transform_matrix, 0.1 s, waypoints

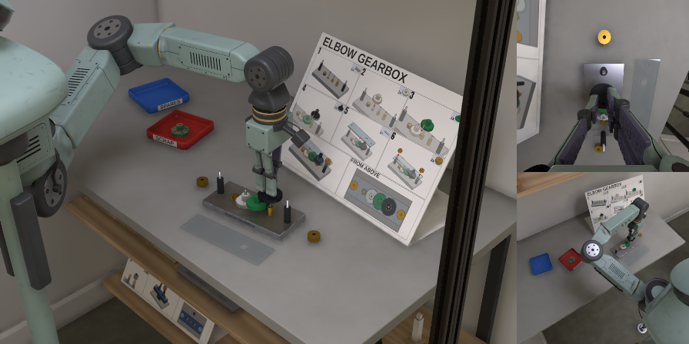R 585 -273 93, 0 0 -100, -100 3 0, 14. Base. Camera -470 -1032 981, 67 50 -55, 59 -81 -2
matrix: -0.027 -1.000 0.001 0.585 -1.000 0.027 0.002 -0.273 -0.002 -0.001 -1.000 0.093; gripper: 0.014
base: 0.000 0.000 0.000

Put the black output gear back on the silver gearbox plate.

matrix: -0.028 -1.000 0.002 0.584 -1.000 0.028 0.001 -0.273 -0.001 -0.002 -1.000 0.088; gripper: 0.007
base: -0.001 0.000 0.000
